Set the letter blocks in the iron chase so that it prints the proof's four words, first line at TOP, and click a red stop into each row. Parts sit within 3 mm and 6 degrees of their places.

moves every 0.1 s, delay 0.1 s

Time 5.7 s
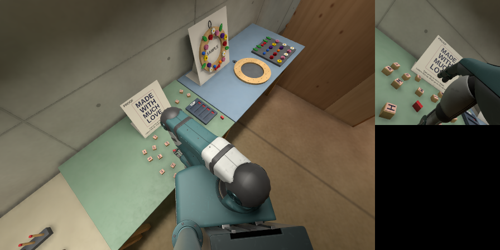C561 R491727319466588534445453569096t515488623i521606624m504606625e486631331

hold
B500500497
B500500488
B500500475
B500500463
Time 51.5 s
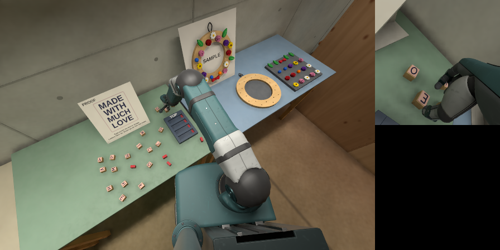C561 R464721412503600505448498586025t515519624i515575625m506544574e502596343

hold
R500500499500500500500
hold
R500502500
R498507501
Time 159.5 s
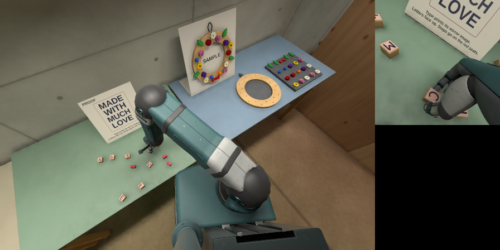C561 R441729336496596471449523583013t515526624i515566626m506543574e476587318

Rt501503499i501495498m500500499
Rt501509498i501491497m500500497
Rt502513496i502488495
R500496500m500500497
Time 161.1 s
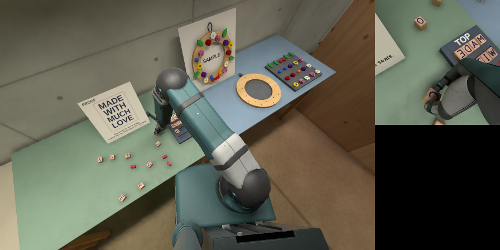C561 R453724364445579473548557567010t516528624i515563625m507544564e490584331

R503510502
R502504501
hold
hold
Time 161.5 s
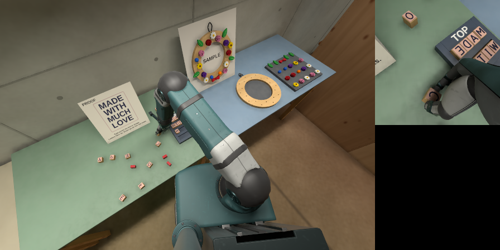C561 R454728365443578475552558563010t516528624i515563625m507545564e490589333

R500500499t500509498i501490497m500500499
R499499499t500503499i500497499
R498498499t500499500i500501500m500500501
R498498498t500497500i500503500m500500501
Rt500495500i500505500
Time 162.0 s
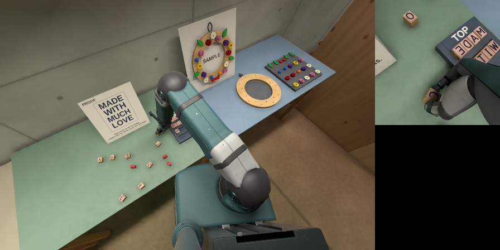C561 R453728365443578475552558563011t515528624i515564625m507545563e490589333

R500499499t500492500i500509500m500501503
Rt500496500i500507500m500500504
Ri500503500m500500506
Rm499500506
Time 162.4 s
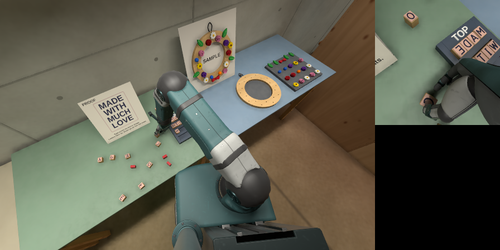C561 R453728365443578475552558563023t515521624i515572625m507545566e490588333

R500499500t500498501i500502500m499499505
R500494500501499500500i500502500m500500502
R500489500502496500500t500499500m500500502
R499487501504488500500m500500502
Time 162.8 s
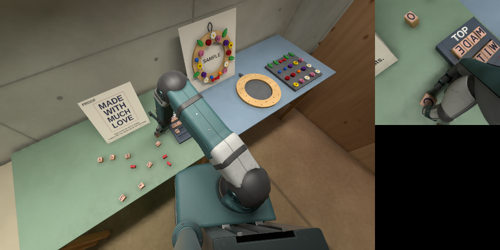C561 R453727365443578475551558564024t515519625i515574625m506544572e490587332

R498489501508479499500
R497494500512469498500
R496497499516461496500
R495498498518458495500
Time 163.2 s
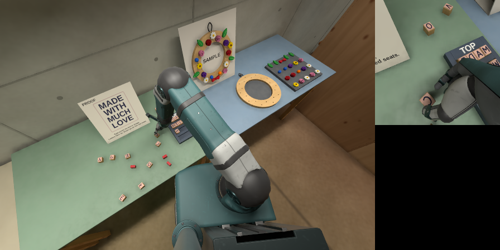C561 R453722365453583468530548582024t515520624i515575625m506544574e491584332

R494498498520458493500
R494499497521457492500
R495500496522458491500
R496501495522460491500
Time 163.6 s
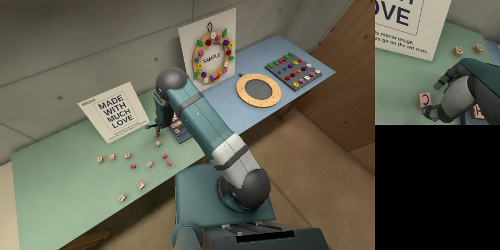C561 R452722364482595474474521594025t515520624i515575625m506544574e489583330

R496502495521464491500
R496503496517473492500
R498503497511483495500
R499502498505492498500
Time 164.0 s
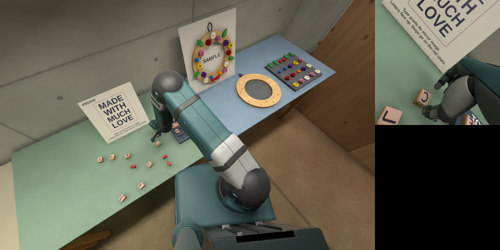C561 R451723364503600500431502572025t515520624i515575625m506544574e487585329

hold
R500500499500500500500
hold
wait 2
R499505498500499500500
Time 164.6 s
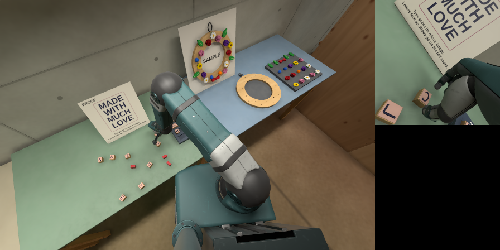C561 R451724363505600505426500567025t515520624i515575625m506544574e486585328

R497510496t500504500i500495500
R497510497500499500500
R498508499t500504500i500495500
R500505499t500504500i500494500
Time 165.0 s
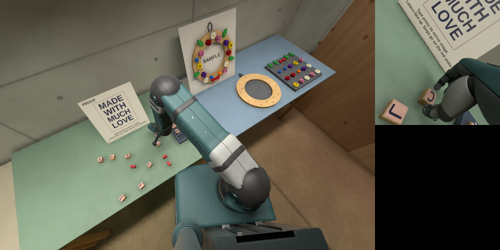C561 R450727362505600505425500566020t515522624i515571626m506544574e485588329

R500502500i500494500
Rt500503500i500494500
Rt500501500i500494500
Rt500503499i500495498
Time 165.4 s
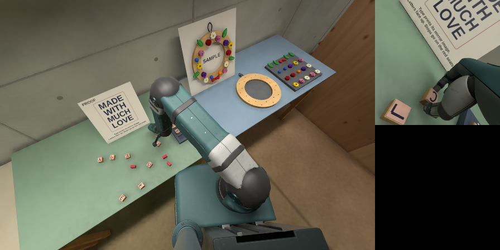C561 R450728362505600506425500566015t515525624i515566626m506544574e485590329

Rt500509498i501491497m500500497
R501499500t501514497i502488496
R502492500i502489497m500500497
R506483502500501500500t501514497i502488497m500500497
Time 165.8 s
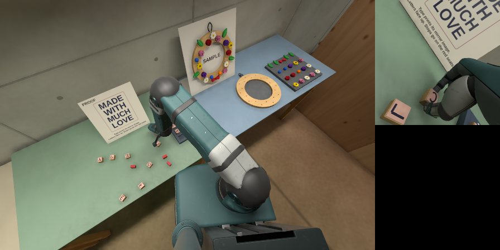C561 R450728362505600506425500566013t515525624i515564625m506544572e485589329

R519474506501504501500m500500497
R534470511503506502500m500500497
R548478513504509502500
R558490514504511502500m500500497
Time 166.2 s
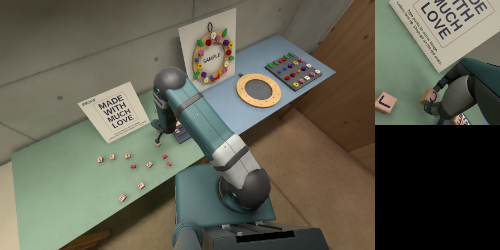C561 R458718365504600508429497570013t515526624i516564626m506544569e491580330

R560499512505512502500
R557502508505512502500
R544504504504509501500m500500497
R529506502502505500500
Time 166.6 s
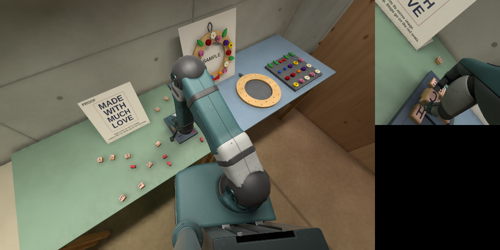C561 R482716369502599514442490581013t515526624i516564626m506544566e503578337

R515504502501503499500
hold
hold
hold
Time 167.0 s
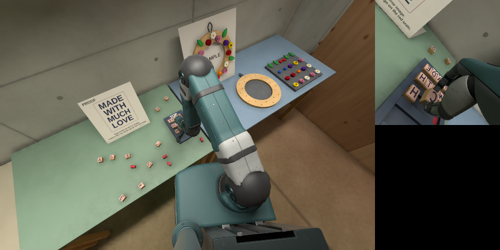C561 R489717370503599516446488584013t515526624i516564626m506544563e506580340

R501506501499501500500
R501511502498502501500
R500511502
R500508501
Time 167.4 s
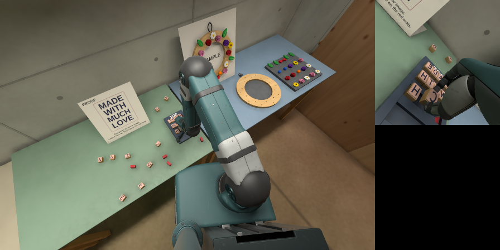C561 R490719370503599515447489584013t515526624i516564626m506544563e506582341

R500506499
R500504499
R500503499
R500502499499500500500
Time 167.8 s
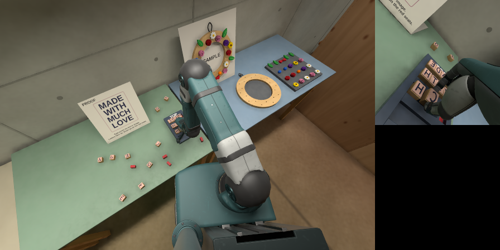C561 R489722370502599514448489585013t515526624i516564626m506544563e506585342

R500502500496500499500
R499502501493500497500
R498504501492500497500
R497505501493500497500
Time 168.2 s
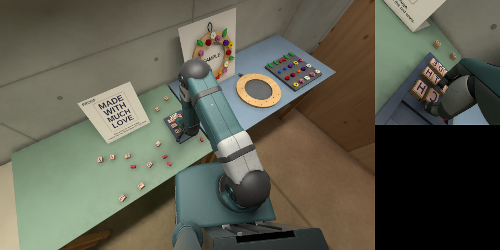C561 R489724370504600509448495585013t515527624i515564626m506544563e506584341

R497504500
R498502499
R499501499
hold
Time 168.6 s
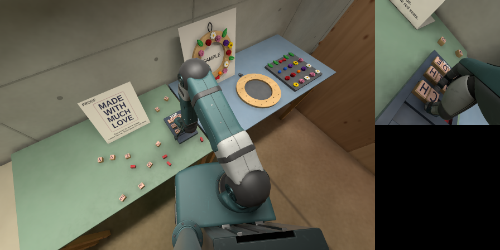C561 R488725370507600503448501585013t515527624i515564626m506544563e505584341

hold
R500500499t501506498i501493498
Rt500501500i500499500
Rt500498500i500502500
Rt500496500i500504500
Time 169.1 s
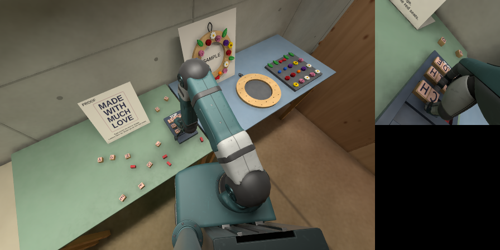C561 R488725370507600503448501585013t515526624i515565626m506544563e505584341

Rt500496500i500504500
R500499500
Rt500499500i500503500m500499503
Rt500501500i500503500
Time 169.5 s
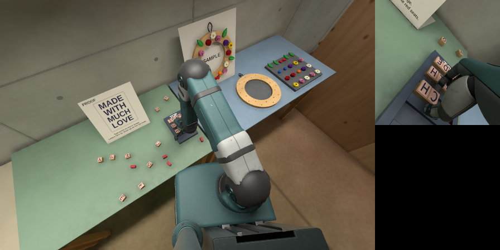C561 R488725370507600503448501585019t515522624i515569626m506544563e505584341

R500496500i500503500m500500502
R499489500500500500500t501500500i500504500m500500501
R493485496499499500500t500499500m500500504
R484484489498497500500i500501499m500500506
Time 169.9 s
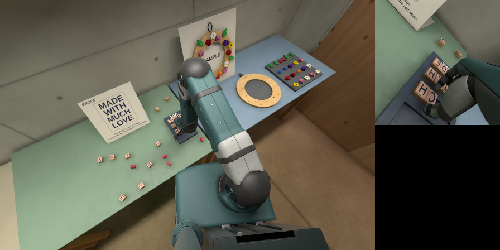C561 R488723370507600503448501585020t515523624i515572626m506544566e506582340

R472489479496494500500t500499500i500499500m500500506
R460495469495492500500i500499500m500500504
R455499461494491500500
R455500457493491500500
